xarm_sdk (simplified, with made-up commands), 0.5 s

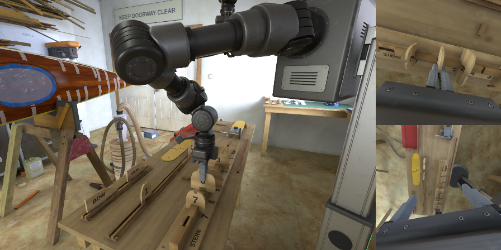R 500 1 601, 0 0 -100, -65 -76 0, 110. L 229 387 108, 0 0 -100, 49 -87 0, 6. Base. Camera -179 776 455, 76 -59 -28, -62 -79 0
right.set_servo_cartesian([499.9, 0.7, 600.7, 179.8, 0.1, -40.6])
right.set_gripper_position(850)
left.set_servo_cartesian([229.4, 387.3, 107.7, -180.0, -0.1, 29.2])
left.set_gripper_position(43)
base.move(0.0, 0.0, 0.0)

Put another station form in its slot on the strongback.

right.set_servo_cartesian([499.8, 0.6, 600.7, 179.8, 0.1, -40.6])
left.set_servo_cartesian([229.6, 386.5, 95.2, -180.0, -0.1, 29.2])
left.set_gripper_position(0)
